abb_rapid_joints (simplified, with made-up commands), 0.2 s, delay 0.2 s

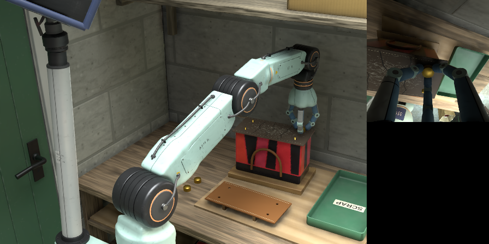R joints 8 57 32 1 84 95, 686 -100 202, 4 0 -100, -23 -97 -1, 21, tips 0 -19 146, 17 9 146, -16 9 146. Torso joints 308. Base. Camera -788 -693 990, 73 53 -44, 57 -82 -5
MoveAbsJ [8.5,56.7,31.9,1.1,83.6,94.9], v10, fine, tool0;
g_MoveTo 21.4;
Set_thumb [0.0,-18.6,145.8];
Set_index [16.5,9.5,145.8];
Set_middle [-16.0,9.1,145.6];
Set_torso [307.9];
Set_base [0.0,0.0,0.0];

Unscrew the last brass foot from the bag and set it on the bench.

MoveAbsJ [8.4,56.6,32.3,1.2,83.3,74.3], v10, fine, tool0;
g_MoveTo 6.3;
Set_thumb [0.0,-10.6,142.4];
Set_index [4.6,1.3,139.6];
Set_middle [-3.1,4.9,140.1];
